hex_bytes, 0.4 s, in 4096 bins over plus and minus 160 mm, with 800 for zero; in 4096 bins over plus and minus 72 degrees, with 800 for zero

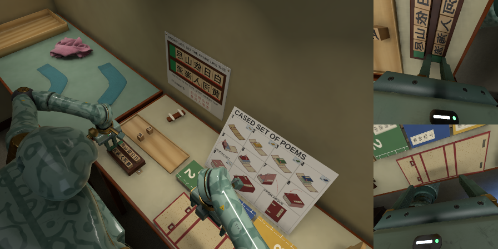R 69 779 290, -1 100 -1, 68 0 -73, 110. L -325 944 665, -1 100 -1, -72 -1 -69, 22. Base. Camera 994, 1 77 64, 100 -1 0

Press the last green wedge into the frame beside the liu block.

8008008008008008000008007F884E800800800E12800800800
